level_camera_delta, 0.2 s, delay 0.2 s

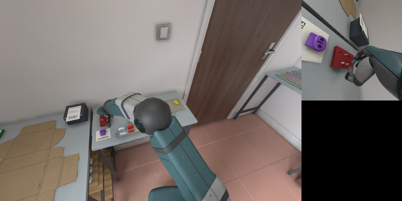R -282 650 529, 14 91 40, -95 1 30, 5, tips 18 33 106, 18 61 108, 6 43 74. Base. Head 7 44. Camera 683, 0 69 72, 100 0 0

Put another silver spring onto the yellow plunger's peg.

R491504501503497500499t500500500i500500500m500500500
